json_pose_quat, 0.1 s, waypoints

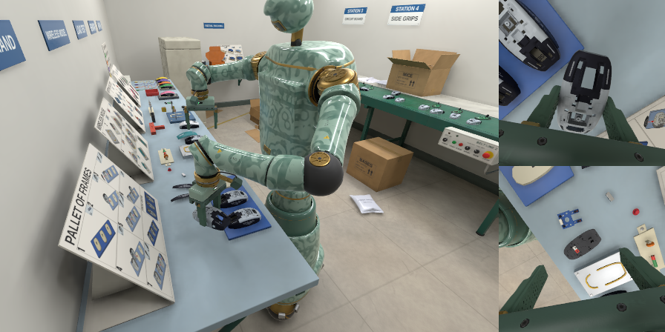R 365 -198 200, 1 0 -100, 97 -26 1, 103. L 455 234 85, 1 1 -100, 79 61 1, 57. Base. Camera 575 787 583, -35 -79 -51, -92 39 2
{"right": {"position": [0.365, -0.198, 0.200], "rotation": [0.002, 0.793, 0.609, 0.002], "gripper": 0.103}, "left": {"position": [0.455, 0.234, 0.085], "rotation": [0.004, 0.440, 0.898, 0.006], "gripper": 0.057}, "base": [0.000, 0.000, 0.000]}

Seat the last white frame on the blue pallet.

{"right": {"position": [0.366, -0.197, 0.201], "rotation": [0.001, 0.790, 0.614, 0.004]}, "left": {"position": [0.431, 0.172, 0.085], "rotation": [0.003, 0.681, 0.732, 0.006], "gripper": 0.053}, "base": [0.000, -0.001, -0.001]}
